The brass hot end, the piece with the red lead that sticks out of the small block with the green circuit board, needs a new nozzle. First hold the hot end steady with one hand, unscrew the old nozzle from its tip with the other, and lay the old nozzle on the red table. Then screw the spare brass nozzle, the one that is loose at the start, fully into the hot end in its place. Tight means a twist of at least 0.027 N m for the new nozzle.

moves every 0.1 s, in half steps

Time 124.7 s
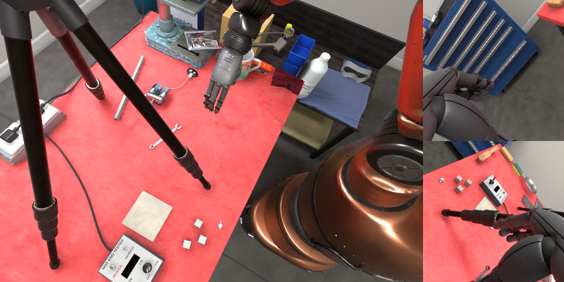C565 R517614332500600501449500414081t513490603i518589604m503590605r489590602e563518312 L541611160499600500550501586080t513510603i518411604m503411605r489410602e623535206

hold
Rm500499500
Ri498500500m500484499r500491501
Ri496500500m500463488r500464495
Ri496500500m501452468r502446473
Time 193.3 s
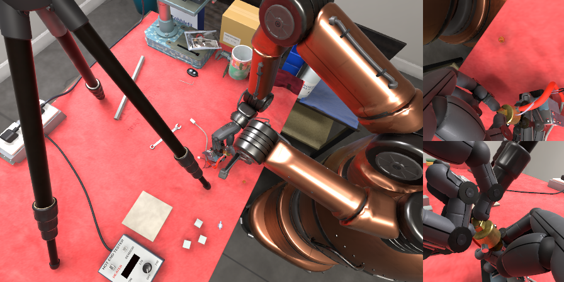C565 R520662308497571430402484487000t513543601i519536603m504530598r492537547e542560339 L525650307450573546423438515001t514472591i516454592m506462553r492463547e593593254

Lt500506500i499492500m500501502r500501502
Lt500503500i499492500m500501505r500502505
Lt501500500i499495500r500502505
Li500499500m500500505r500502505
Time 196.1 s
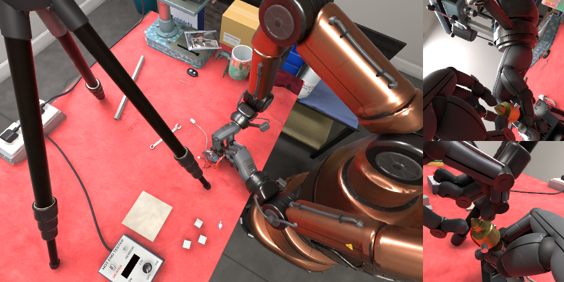C565 R520662308497571430402484487000t513543601i519535603m504530598r492537547e542560339 L523649306449573545518560422007t515475591i515446592m505463562r492466555e593574239

L503500502475538521500
L503500502489518509500
Ri490479484
hold
hold
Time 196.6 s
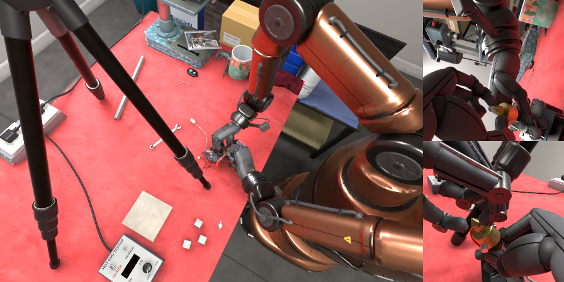C565 R520662308497571430402484487000t513543601i519535603m504530598r492537547e542560339 L524649306449574545504554416007t515475591i515446592m505463562r492466555e593574242

L498496503493506500500
L496494505486514499500
hold
L499498502497504500500
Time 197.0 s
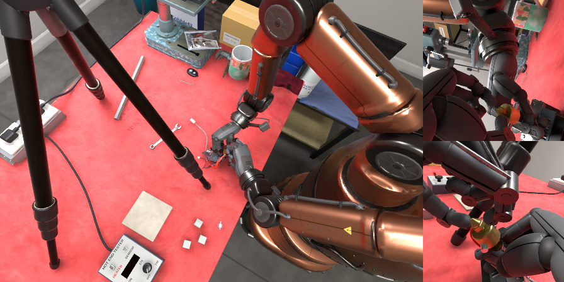C565 R520662308497571430402483487000t513543601i519535603m504530598r492537547e542560339 L523649307452576543499549413007t515475591i515446592m505463562r492466555e594573245

hold
hold
R503500500502500501500 L504500498502500501500
R504500498504500505500 L506502495504500505500
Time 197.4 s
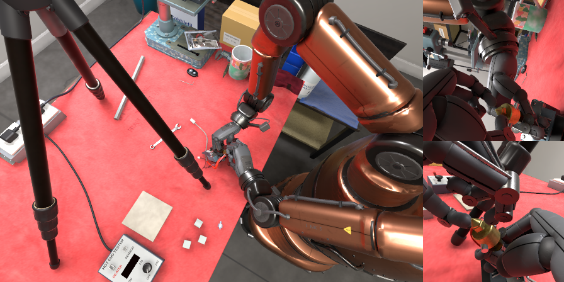C565 R520662308497572430402483487000t513543601i519535603m504530598r492537547e542560339 L523649307452576544498549413007t515475591i515446592m505463562r492466555e594573245

R505502496507500508500 L508504493509500509500
R508502493510500510500i490479484 L511506491510500510500
R508502493511500513500 L513506489512500511500
R508502493511500513500 L513506489512500511500
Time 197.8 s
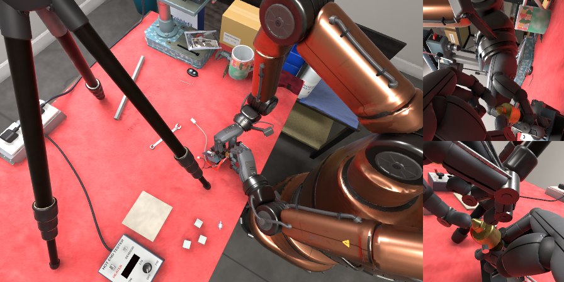C565 R521662306491576435404477486000t513543601i519535603m504530598r492537547e542560340 L525650305447569549494555417007t515475591i515446592m505463562r492466555e593576240

R506502495510500510500 L509506491509500511500
R505500496507500508500 L508504493506500509500
L505502496504500505500
hold
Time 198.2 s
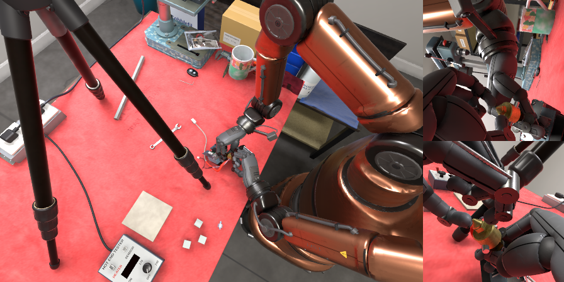C565 R522663306487579440405472485000t513543601i519535603m504530598r492537547e542561340 L527651304443563552491558419007t515475591i515446592m505463562r492466555e593578236

hold
hold
hold
R500500500502500501500
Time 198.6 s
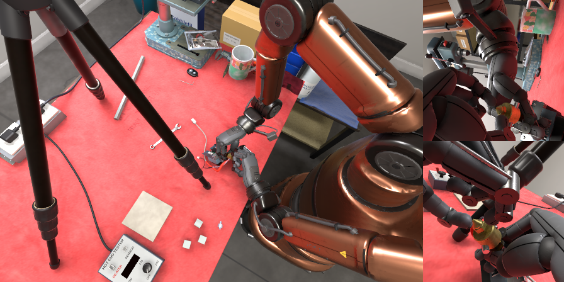C565 R522663306487578439405472485000t513543601i519535603m504530598r492537547e542561340 L527651304443563552491559420007t515475591i515446592m505463562r492466555e593579236

L500500500500498500500
L502498501494494501500
L503498502494494501500
hold
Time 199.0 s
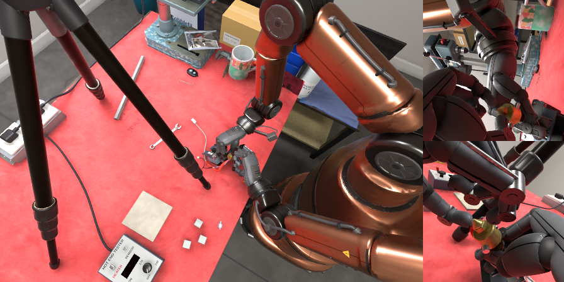C565 R522663306487579440405472484000t513543601i519535603m504530598r492537547e542561340 L527651304441564549493557418007t515475591i515446592m505463562r492466555e593577236

hold
hold
Lt500496500i501505500
hold
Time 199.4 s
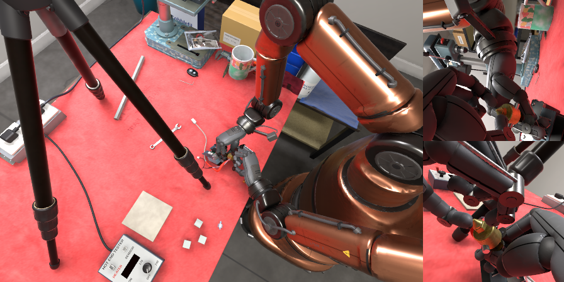C565 R522663306486579440405472484000t513543601i519535603m504530598r492537547e542561340 L527651304441564549493557418005t515473591i515448592m505463562r492466555e593577236

Li501505500
Lt499497499i500505499
Rt508527481i494487492 Li500505499
Lt500502500i500505500
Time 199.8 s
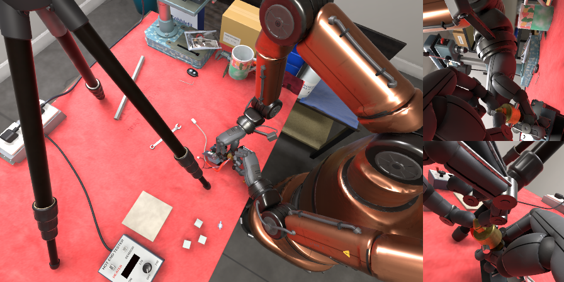C565 R522663306486579440405472484000t513544600i519535603m504530598r492537547e542561340 L527651304441564549493557418000t514471591i515453592m505463562r492466555e593577236

Lt501498498i501504498
Rt511526481i491482488 Lt501497498m500500498r500500498
L500500500506492495500t501494497i501504497
Rt508526482i493485491 L500500500519478484500m500500497r500500498
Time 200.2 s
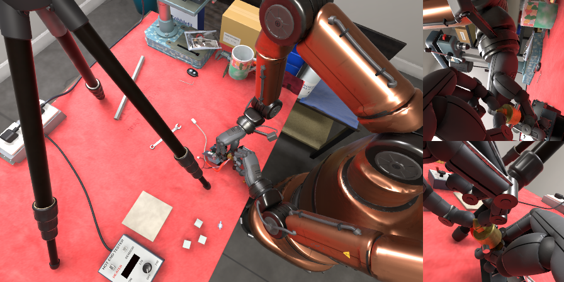C565 R522663306486579440405472484000t513544600i519536603m504530598r492537547e542561340 L527651304440564549499560420000t514471590i516454592m505463560r492466554e593577236

L500500500534462470500t501494498i501505498r500500498e500518476
L501502498549448459500t501493497i501506497m500500498
L501502498556440454500t501492497i501507497m500500498r500500498
L501502498558436451500
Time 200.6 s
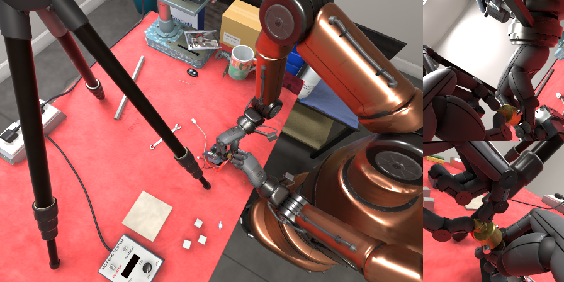C565 R522663306486579440405472484000t513544600i520537604m504530598r492537547e542561340 L527651304441564549546577456000t514471591i516454592m505463558r492466552e594583229

L502502501558436451500t502491496i501508495m500500498r500499498
L502502501558436451500
L502502501558438451500t502490495i502509494m500500498r500499498
L502502501558440451500
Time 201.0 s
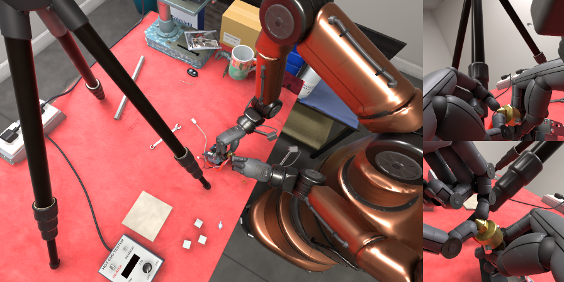C565 R522663306486579440405472484000t513545600i519536604m504531598r492537547e542561340 L527651303442564550580557519000t514471591i515454592m505463556r492465549e594590227

L500502500558438451500t502488494i502510494m500499498r500499498e498516516
L502502501558438448500e494492532
L502500501558438448500t503487493i502511493m500499498e492482539
L500500503556436450500e494478535
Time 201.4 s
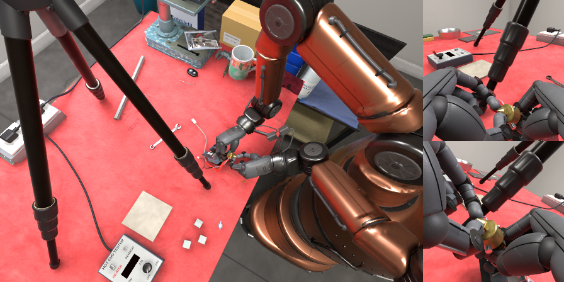C565 R522663306486579440405472484000t513545600i519536604m504531598r492537547e542561340 L528652303443564552574512566000t514471591i517454592m505462554r492464548e594591232

Rt511525481i491481487 L500500503556436450500e495474534
Rt508525481i492484490 L500498503555434448500
Rt511525482i491482488e502500501 L500498503554434450500e498490523
L500498503554434450500e497490520
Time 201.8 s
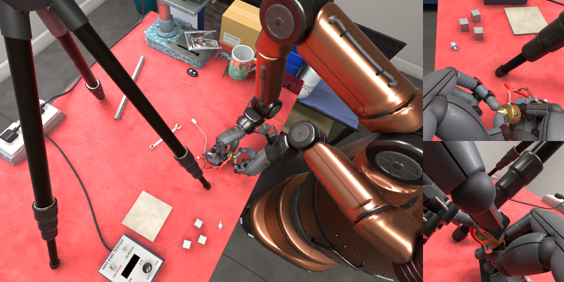C565 R522663306486579440405472484000t513545600i519536603m504531598r492537547e542561340 L528652304442564551522452585001t515471591i516454592m505462553r492464548e593588237

Rt508525482i493485491e500500500 L498496503554434453500e499496514
Rt511525482i491482488 L499496502555432451500e499498509
L499498502555432451500e500504503
L499498502557434452500e500510493
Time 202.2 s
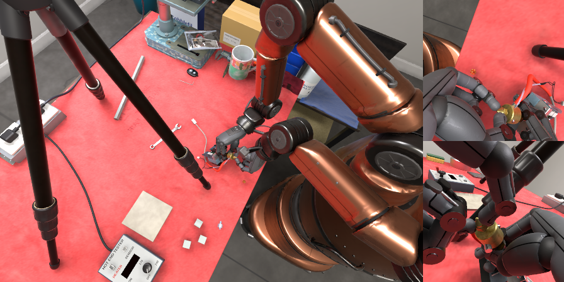C565 R522663306487579440405472484000t513545600i519536603m504531598r492537547e542561340 L529652304441564549461424553000t515471591i516454592m505462553r492464548e593587239

Rt510524482i491481487 L496496502552442456500
L497496500540454465500e500510493
Rt510524483 L497498500528470478500
L498500499511488491500
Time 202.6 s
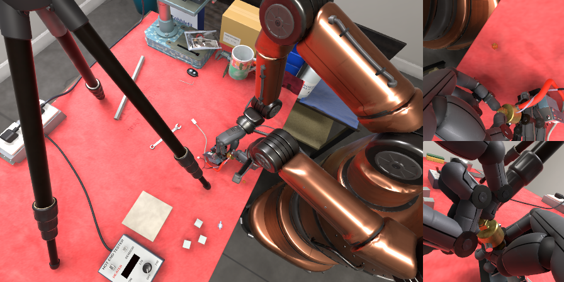C565 R522663306487579440405472484000t513545600i519535603m504530598r492537547e542561340 L528651305441564549434427516000t515471591i516454592m505462553r492464548e593589237

hold
hold
hold
hold
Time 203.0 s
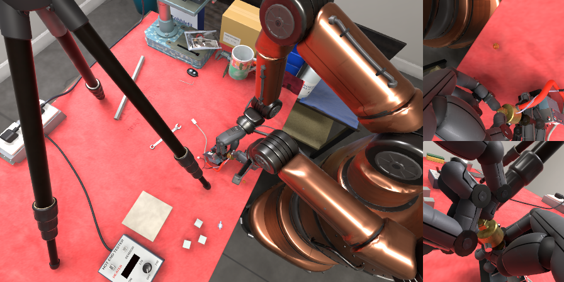C565 R522663306487579440405472484000t513545600i519535603m504530598r492537547e542561340 L528651305441564549434427516000t515471591i516454592m505462553r492464548e593590237

Lt502491495i501509495r500500499
Lt500497499i500503499
Rt510523484 Lt500501500i500499500r500500501
Lt500503500i500497500r500500501
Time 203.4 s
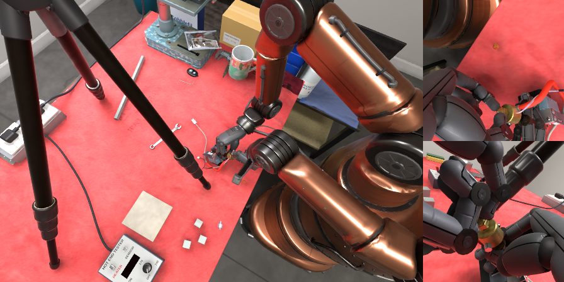C565 R522663306487579440405472484000t513545600i519535603m504530598r492537547e542561340 L528651304441564549434427517001t515471591i516454592m505462553r492464548e593590237

Lt500506500i500494500
Rt508524483i493486491 Lt500504500i500492500m500501504r500501503
Lt500501500i499495500m500501506r500502505
Lm500501506r500502505
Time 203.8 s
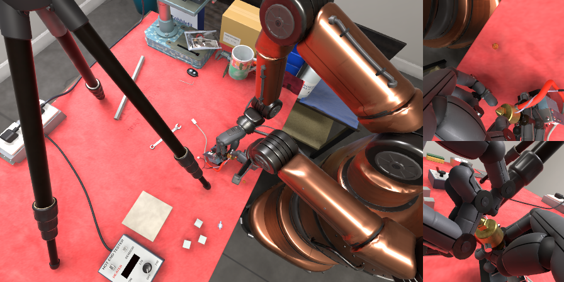C565 R522663306487579440405472484000t513545600i519535603m504530598r492537547e542561340 L528651305441564549434427517008t515475591i515446592m505463558r492466552e593590237

L500500500499502502500m500500505r500501504
L501500498487514511500r500500503
L501500498472530524500m500500503
L501500498459546537500
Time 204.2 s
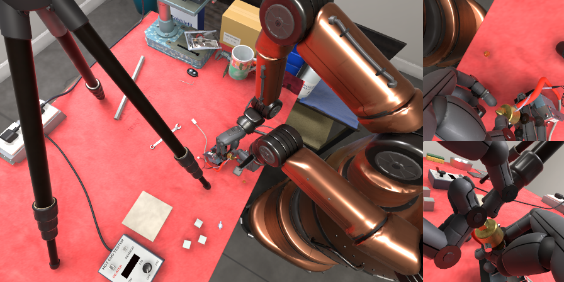C565 R522663306487579440405472484000t513545600i519535603m504530598r492537547e542561340 L528651304440564549448423537007t515475591i515446592m505464562r492466555e593588238

L501502498448558544500
L501500496444564546500
L501500496443566548500
L498500496445564549500
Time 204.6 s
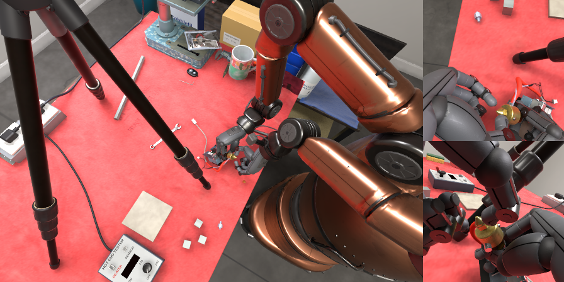C565 R522663306487579440405472484000t513545600i519535603m504530598r492537547e542561340 L528652304442564550504440580007t515475591i515446592m505464562r492466555e593578242

L498500496445564549500
L498500496445564549500e502486507
L500498497446564550500e500500500
L500498497445564552500
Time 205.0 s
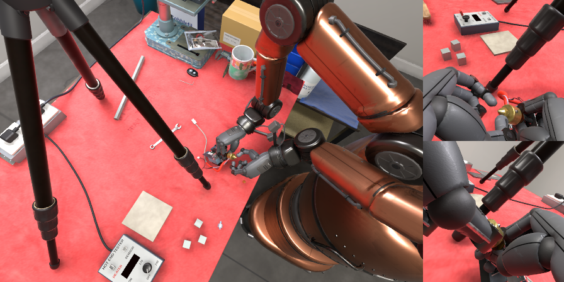C565 R522663306486579440405472484000t513545600i519535603m504530598r492537547e542561340 L528652303443564551553481582007t515475591i515446592m505464562r492466555e593574245

L497498500445564552500e499504504
L497498500444564550500
L498498499444560550500
L497494500444560553500
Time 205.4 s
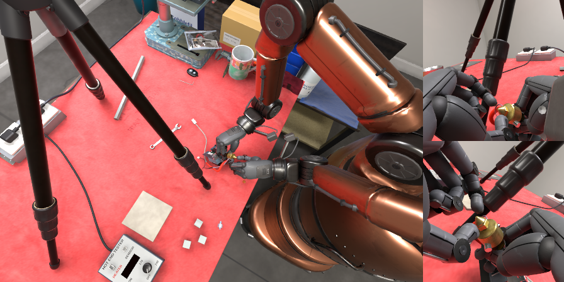C565 R522663306487579440405472484000t513545600i519535603m504530598r492537547e542561340 L527651303442564550581538545007t515475591i515446592m505464562r492466555e593574247

L498496503442562552500
L499496502442562549500e499506502
L499496502442562549500
L499498502442562549500
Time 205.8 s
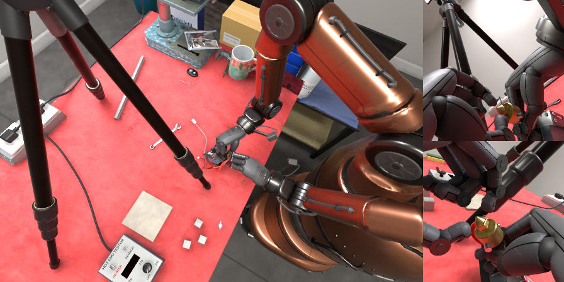C565 R522663306486579440405472484000t513545600i519535603m504530598r492537547e542561340 L527651303441564549565574482007t515475591i515446592m505464562r492466555e594574248

L499496504443562548500
L500498503443564548500
L500498503444562546500
L502500501453552537500
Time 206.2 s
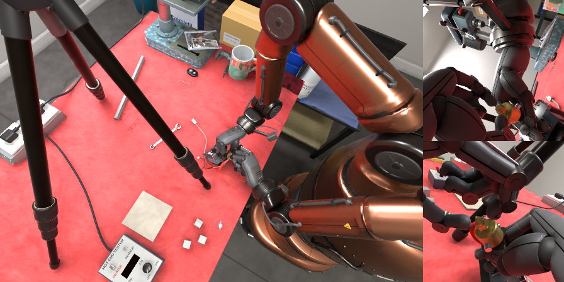C565 R522663306487579440405472484000t513545600i519535603m504530598r492537547e542561340 L527651304440564549515568429007t515475591i515446592m505464562r492466555e594573253

L502498501466538527500
L502498501481520516500
L500498500494506505500
hold
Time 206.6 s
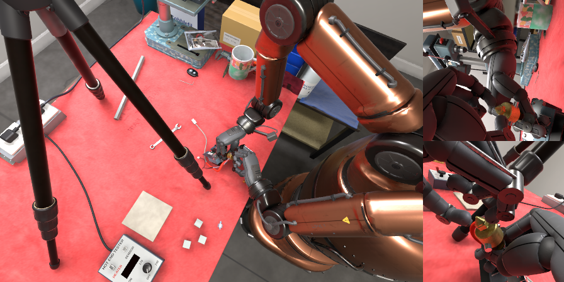C565 R522663306487579440405472484000t513545600i519535603m504530598r492537547e542561340 L527651304440564548493556417007t515475591i515446592m505464562r492466555e595573256

hold
L500498503501498496500
L499496504499496492500
L499498504
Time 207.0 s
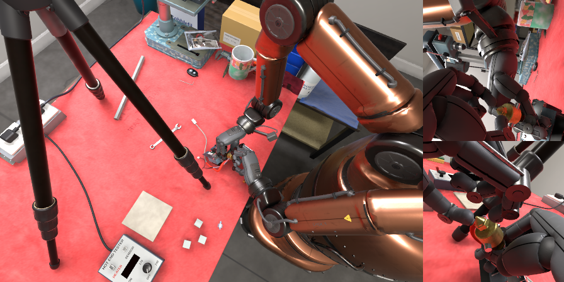C565 R522663306487579440405472484000t513545600i519535603m504530598r492537547e542561340 L527650305442566547496555417007t515475591i515446592m505464562r492466555e595572256

hold
L500500500
hold
Lt500496500i501505500
hold
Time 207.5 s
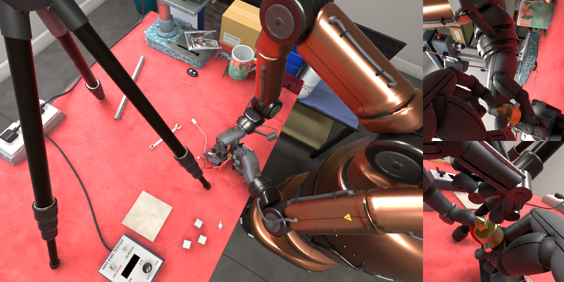C565 R522663306487579440405472484000t513545600i519535603m504530598r492537547e542561340 L527650305442567547496555417006t515474591i515447592m505464562r492466555e595572257

Li501506500
Lt500497499i500506499
Lt500502499i500505499
Lt500502499i500501499
